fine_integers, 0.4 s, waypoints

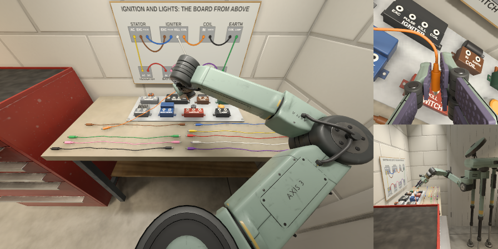R 775 4 136, 73 0 -68, 36 -85 39, 10. Base. Head 0 43. Camera 239 0 437, 73 0 -68, 0 -100 0
77493,381,13620,25918,7366,11219,1035,0,0,0,10,7503

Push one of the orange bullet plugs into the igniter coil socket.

85175,1185,14617,25734,2663,15833,58,-22,-15,-2,12,7503
